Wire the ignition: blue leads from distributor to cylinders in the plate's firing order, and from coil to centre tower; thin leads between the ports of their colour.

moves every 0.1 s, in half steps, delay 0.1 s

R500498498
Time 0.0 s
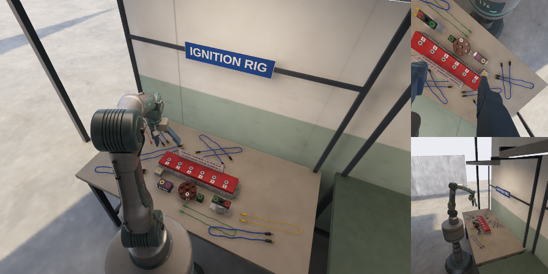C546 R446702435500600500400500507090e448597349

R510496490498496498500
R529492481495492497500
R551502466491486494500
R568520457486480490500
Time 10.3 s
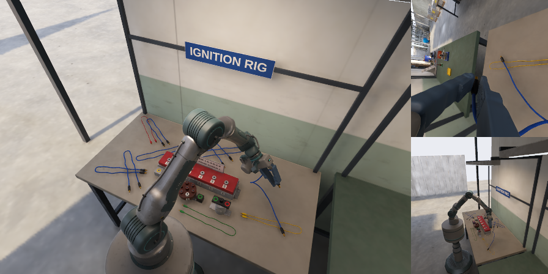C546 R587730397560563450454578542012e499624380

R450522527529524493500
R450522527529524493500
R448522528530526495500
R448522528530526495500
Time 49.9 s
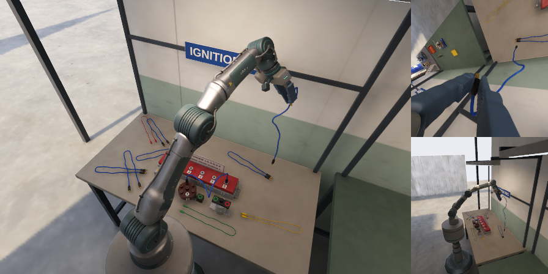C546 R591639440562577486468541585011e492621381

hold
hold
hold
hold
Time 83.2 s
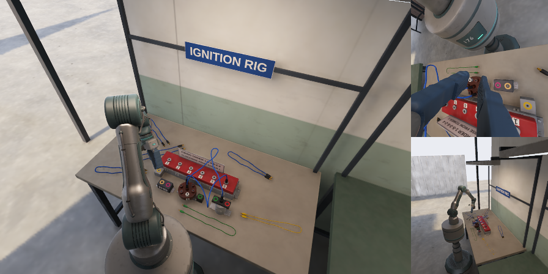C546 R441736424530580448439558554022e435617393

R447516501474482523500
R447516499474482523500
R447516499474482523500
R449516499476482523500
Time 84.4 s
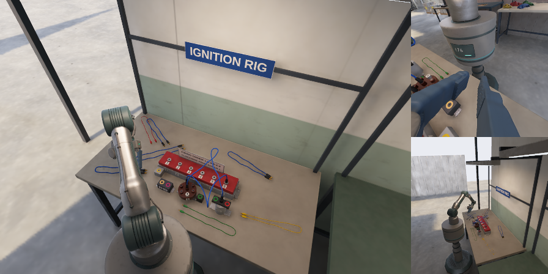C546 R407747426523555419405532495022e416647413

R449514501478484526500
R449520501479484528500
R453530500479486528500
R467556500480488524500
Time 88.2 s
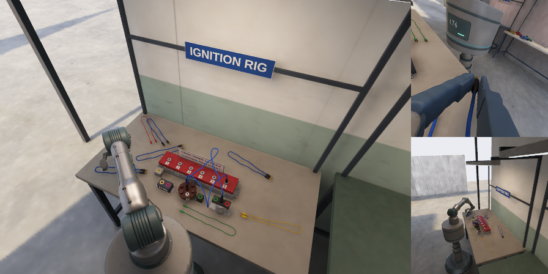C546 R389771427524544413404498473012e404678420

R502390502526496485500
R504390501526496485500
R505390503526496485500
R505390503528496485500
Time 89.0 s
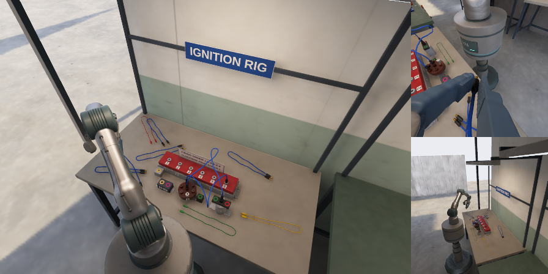C546 R390728431540568438408529473012e406636400

R498478600528494487500
R497466594528492489500
R498438578530490488500
R499410553531490490500
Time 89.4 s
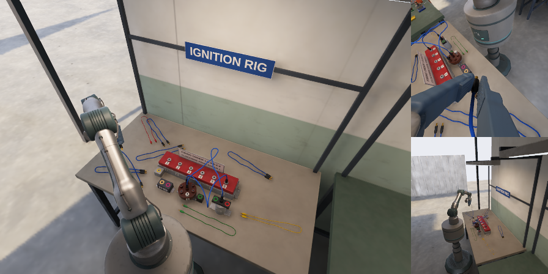C546 R389721450548575454412542476012e404640403

R500396535529490493500
R501390526527490493500
R500390524527490493500
R501392526525490493500
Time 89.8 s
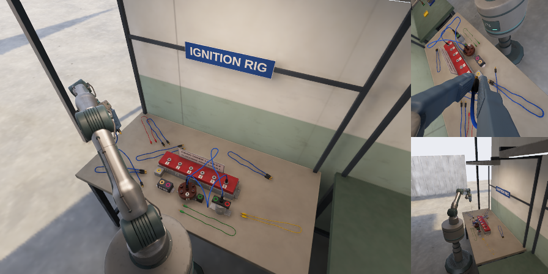C546 R389701459555579474417552480012e404634397

R501392526525490493500
R501392526525490493500
R500392524526488495500
R500390524524486498500
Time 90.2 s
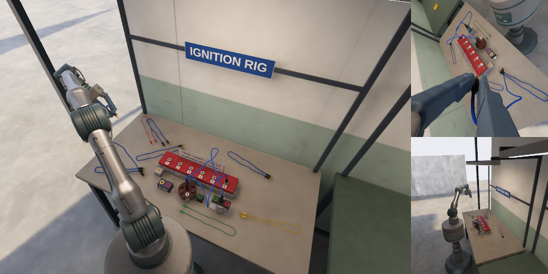C546 R389679465560580492420558485012e404629392

R500390524524486498500
R500396524524486498500
R500406522522486498500
R501422518518488499500
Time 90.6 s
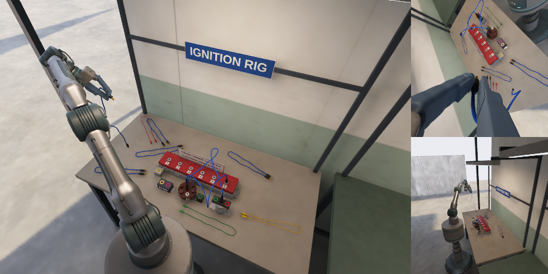C546 R388657471561579511422562488012e404626389

R501440516514490499500
R502466510510494500500
hold
hold
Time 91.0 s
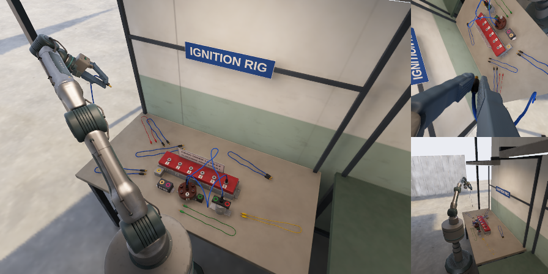C546 R388645475560577523423563488012e403626388

hold
hold
R505498495
R507498495
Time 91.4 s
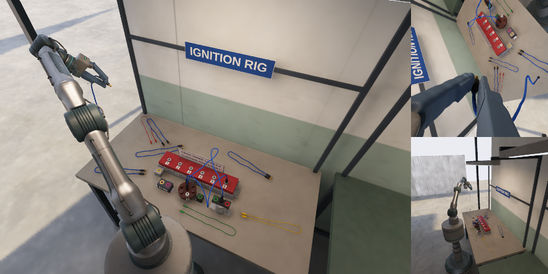C546 R388645475560577524423563489012e403625388

R507498493
hold
R503498495
hold
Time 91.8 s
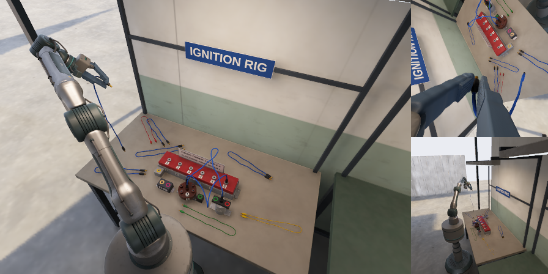C546 R388645474560577524423563489012e404624387

hold
hold
hold
hold
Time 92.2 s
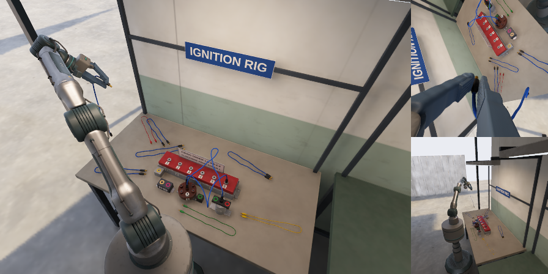C546 R388645474560577524423563489012e404624387

hold
hold
hold
hold
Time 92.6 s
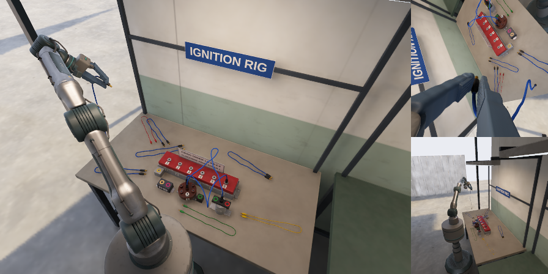C546 R388645474560577524423563489012e404624387

hold
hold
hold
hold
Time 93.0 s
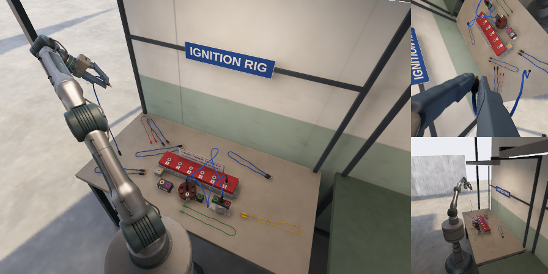C546 R388645474560577524423563489012e404624387

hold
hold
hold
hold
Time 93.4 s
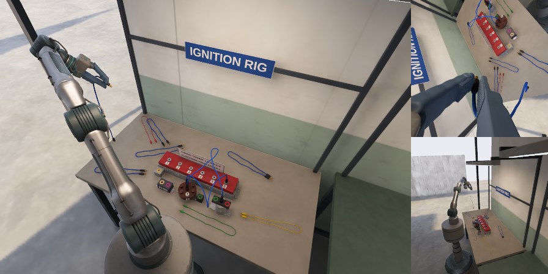C546 R388645474560577524423563489012e404624387

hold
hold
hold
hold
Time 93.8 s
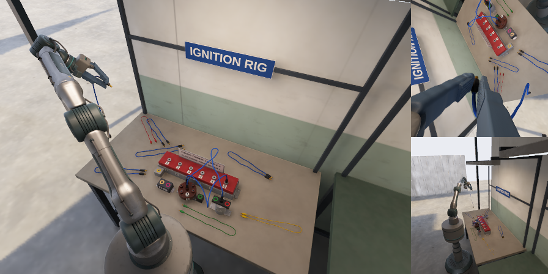C546 R388645474560577524423563489012e404624387

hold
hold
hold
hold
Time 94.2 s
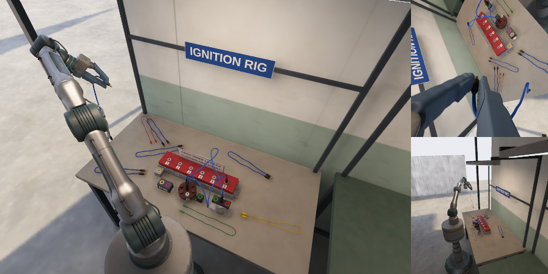C546 R388645474560577524423563489012e404624387

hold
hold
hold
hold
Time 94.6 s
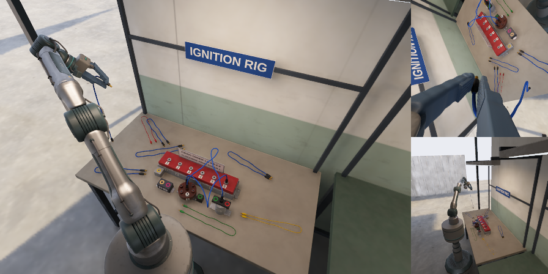C546 R388645474560577524423563489012e404624387

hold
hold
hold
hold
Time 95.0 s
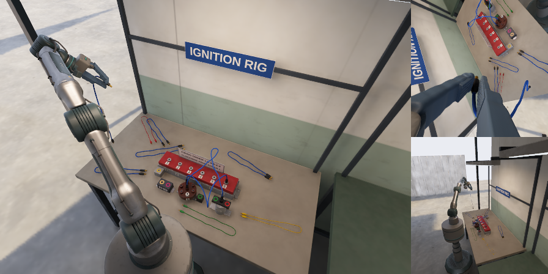C546 R388645474560577524423563489012e404624387

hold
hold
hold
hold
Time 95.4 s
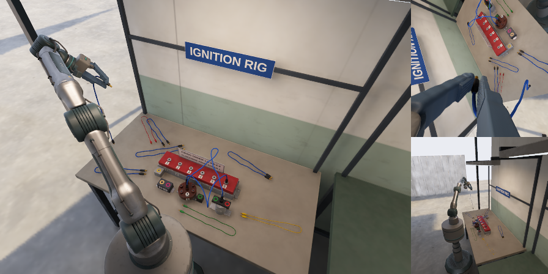C546 R388645474560577524423563489012e404624387

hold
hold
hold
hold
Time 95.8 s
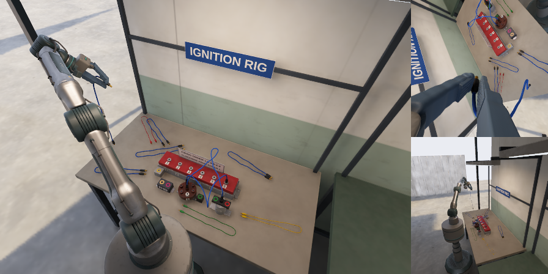C546 R388645474560577524423563489012e404624387

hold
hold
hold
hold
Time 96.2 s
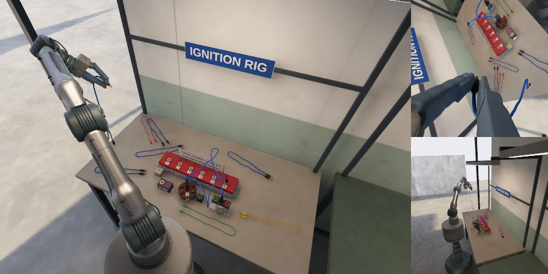C546 R388645474560577524423563489012e404624387

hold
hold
R524502500501498504500
R545510502499496508500
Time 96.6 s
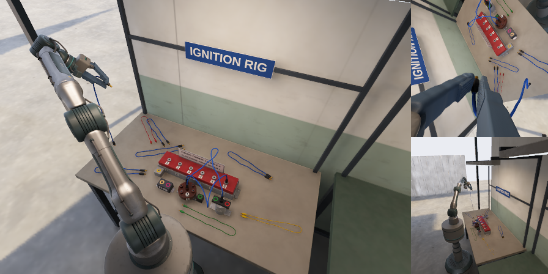C546 R388645474560577524423563489012e404624387

R565528502501496514500
R572550503501494516500
R576564505501494516500
R578570504501494518500
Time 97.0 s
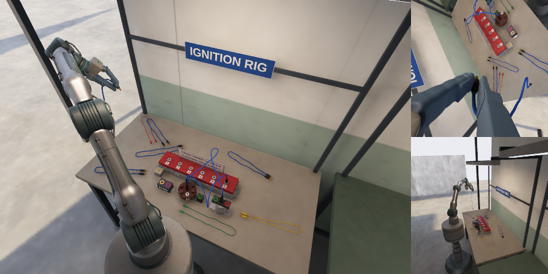C546 R400651476553581526419558487012e415614380

R580570506501494518500
R582570506501494518500
R582570506501494518500
R582570506501494516500
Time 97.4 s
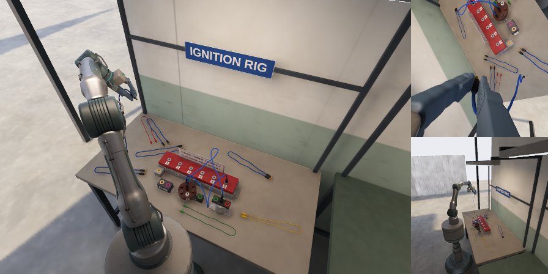C546 R416667478542586528414548483012e428607373

R580568506501494516500
R580570506501496516500
R582570504501496518500
R581572500501494518500
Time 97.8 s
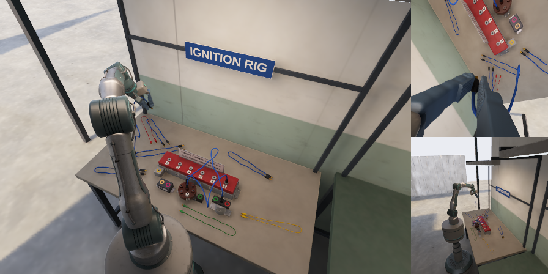C546 R432682479531591530409537480012e437604371

R574572485501494516500
R568574470501494516500
R559574453501494516500
R555574443501494516500
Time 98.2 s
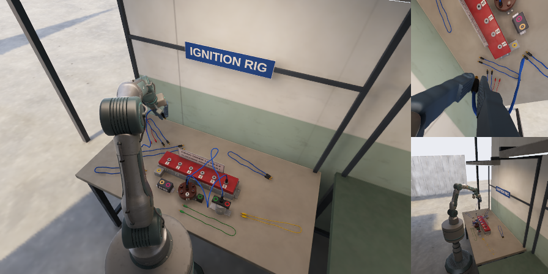C546 R448698477518593531407526476012e444603369

R552574440499496516500
R550574440499496516500
R547580443499494516500
R542584450501494516500
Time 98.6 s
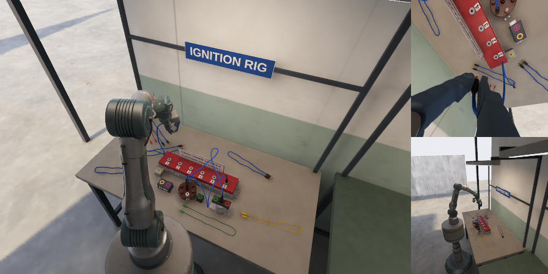C546 R459714466505595531405514472012e450601366

R528594464501494516500
R513602481501494516500
R501606492499496514500
R497604496500496512500
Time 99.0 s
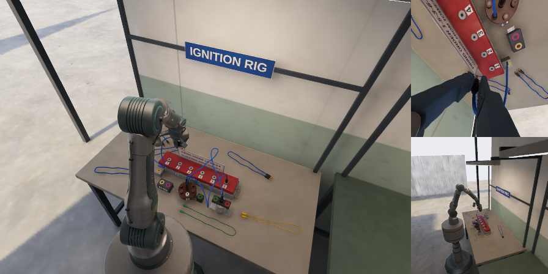C546 R465734459492595532405503468012e457605373

R497592496501496508500
R499578496
R497562496
R497548496
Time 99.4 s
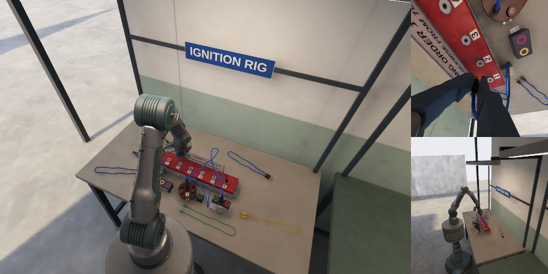C546 R465754459486594531406497466012e462614388

R498526498
hold
hold
hold
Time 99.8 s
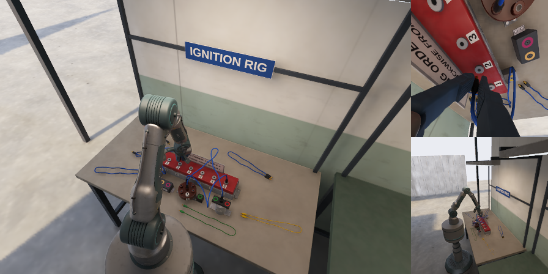C546 R465761459486594531406497466012e463618392

hold
hold
R496498499
R494498499
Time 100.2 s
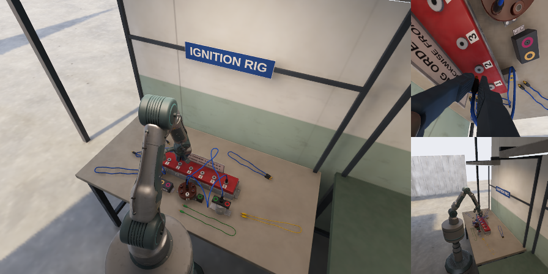C546 R465761459486594531406497466012e463618392

hold
hold
R500498498
hold
R501508494500502502500
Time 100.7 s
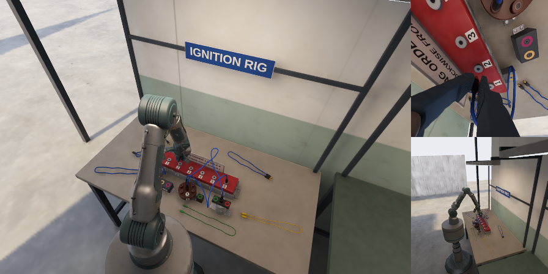C546 R464761459486594531406497466012e462618393

R502526489
R502532489
R501522494
R499512496
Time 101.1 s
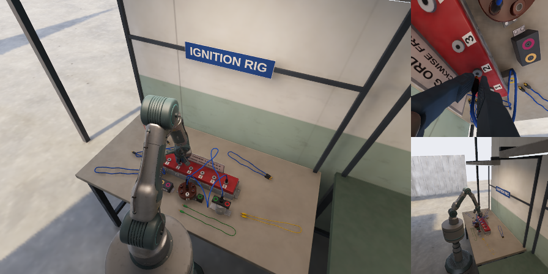C546 R464765458485594531406496467012e464620395

R498506498
R498504498
R498504498
hold
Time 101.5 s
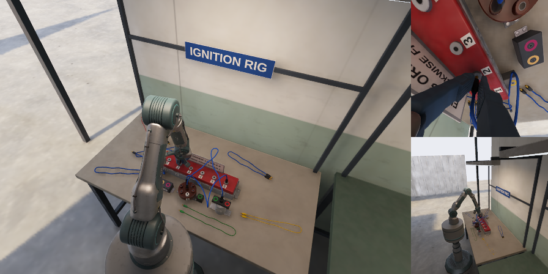C546 R464767458486594531406497467012e464621397

R499502496
R500500498
R500502500
hold
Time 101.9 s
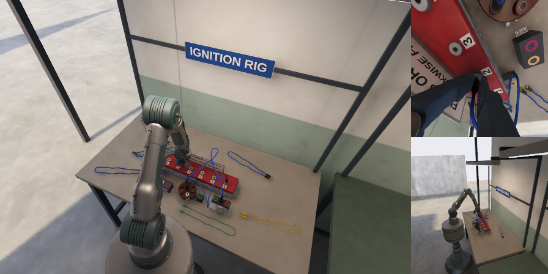C546 R464768458485594532406497467012e464622397

R500502498
hold
hold
R500506498
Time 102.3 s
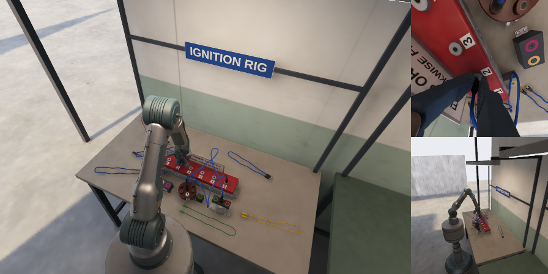C546 R464768458485594532406497466012e464622397

R500512498
R498518498
R498520500
R498524500
